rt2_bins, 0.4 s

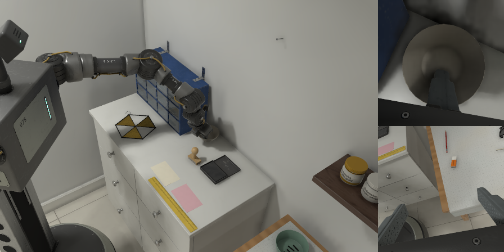R 492 -497 201, 49 57 -66, 68 -72 -12, 110. L 649 460 19, 23 36 -90, 83 -56 -1, 0. Camera 756 -822 1191, -11 75 -65, 99 16 2

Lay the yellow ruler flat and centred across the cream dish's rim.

0 128 128 128 128 128 128 0 123 118 127 128 128 128 255
